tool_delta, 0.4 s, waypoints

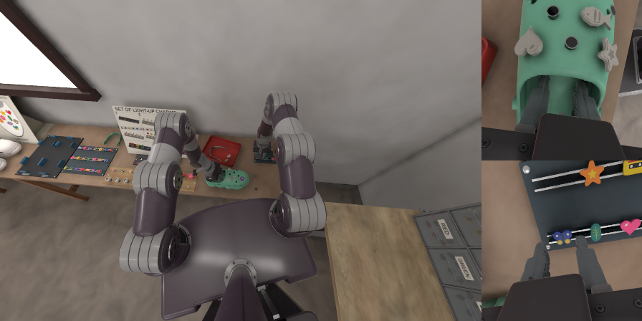R 117 844 503, -1 100 1, 100 1 -9, 34. L -105 845 354, 42 91 -3, -8 0 -100, 30. Base. Head -13 61. Camera 897, 0 87 48, 100 0 0

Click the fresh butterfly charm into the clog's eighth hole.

R502501526499500499500 L500500501500500500500 B500500500
